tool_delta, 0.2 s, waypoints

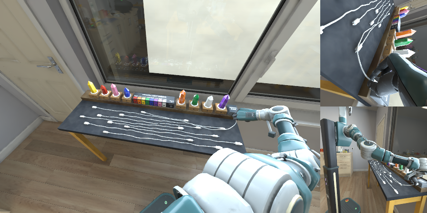R 507 634 454, 9 87 49, -98 1 18, 0, tips 15 37 124, 17 53 125, 7 44 67, -10 40 59, -21 40 53. Base. Head -35 48. Camera 694, 0 74 67, 100 0 0

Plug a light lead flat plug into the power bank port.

R492501503500500500501t500503499i500496499m500500499r500501499l500501499
